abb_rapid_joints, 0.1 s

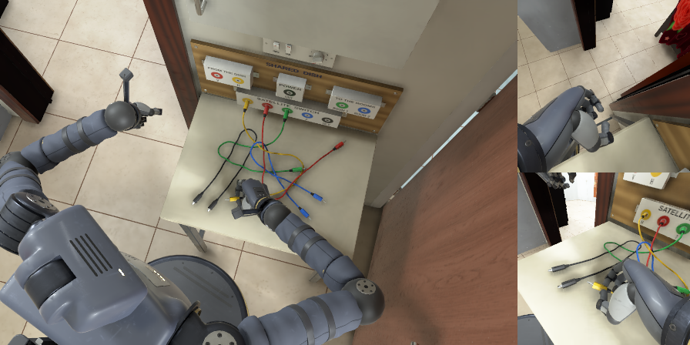R joints 67 38 -110 103 52 -18 53, 423 -15 10, -29 35 -89, 78 63 0, 0, tips 18 37 105, 19 57 108, 6 44 63, -10 43 56, -22 42 51. L joints 14 46 -21 123 27 -101 150, 490 309 123, 58 -34 -74, 16 -84 51, 11, tips 17 -29 107, 17 -65 108, 7 -43 74, -10 -40 66, -21 -39 59. Torso joints 701. Base. Camera 150 -266 1368, 26 17 -95, 54 -84 0
T_ROB_R: MoveAbsJ [67.2,38.4,-110.2,102.6,51.9,-18.3,53.2], vmax, fine, tool0;
T_ROB_R: g_MoveTo 0.0;
T_ROB_R: Set_thumb [17.9,37.1,105.3];
T_ROB_R: Set_index [18.5,57.3,107.5];
T_ROB_R: Set_middle [6.3,44.5,62.9];
T_ROB_R: Set_ring [-10.0,43.1,55.8];
T_ROB_R: Set_little [-22.0,42.2,50.6];
T_ROB_L: MoveAbsJ [13.9,45.7,-20.6,123.1,26.7,-101.3,150.4], vmax, fine, tool0;
T_ROB_L: g_MoveTo 10.6;
T_ROB_L: Set_thumb [17.4,-28.7,106.6];
T_ROB_L: Set_index [17.5,-65.4,107.5];
T_ROB_L: Set_middle [6.6,-43.2,74.4];
T_ROB_L: Set_ring [-9.7,-40.5,66.1];
T_ROB_L: Set_little [-21.4,-39.4,59.3];
Set_torso [700.6];
Set_base [0.0,0.0,0.0];

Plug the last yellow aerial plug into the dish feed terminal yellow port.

T_ROB_R: MoveAbsJ [65.2,40.7,-104.4,106.1,49.0,-23.7,59.6], vmax, fine, tool0;
T_ROB_R: g_MoveTo 0.6;
T_ROB_R: Set_thumb [22.6,65.1,82.9];
T_ROB_R: Set_index [26.0,29.8,84.2];
T_ROB_R: Set_middle [6.3,44.5,62.8];
T_ROB_R: Set_ring [-10.2,43.4,55.7];
T_ROB_R: Set_little [-21.6,42.2,50.5];
T_ROB_L: MoveAbsJ [13.5,45.2,-20.5,123.1,26.3,-99.6,150.5], vmax, fine, tool0;
T_ROB_L: g_MoveTo 10.5;
T_ROB_L: Set_thumb [18.1,-28.0,106.2];
T_ROB_L: Set_index [17.4,-65.3,108.0];
T_ROB_L: Set_middle [6.5,-43.3,74.6];
T_ROB_L: Set_ring [-9.7,-40.5,65.9];
T_ROB_L: Set_little [-20.9,-39.5,58.7];
